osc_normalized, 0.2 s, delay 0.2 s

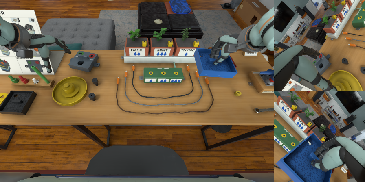R 432 -270 232, 0 0 -100, 100 -1 0, 7, tips 13 29 104, 20 49 105, 5 48 105. L 432 273 229, 0 0 -100, -95 32 0, 81, tips 13 10 103, 20 -89 104, 5 -89 105. Base. Head 0 54. Camera 106 1 539, 54 0 -84, 0 -100 0

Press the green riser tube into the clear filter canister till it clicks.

[-0.021, -0.005, 0.011, -0.001, -0.005, 0.000, 1.00, 0.000, 0.000, 0.000, 0.000, 0.000, 0.000, 0.000, 0.000, 0.000, -0.021, -0.004, 0.013, -0.002, -0.005, 0.000, -1.00, 0.000, 0.000, 0.000, 0.000, 0.000, 0.000, 0.000, 0.000, 0.000, -0.051, 0.289, 0.001, 0.000, 0.000]
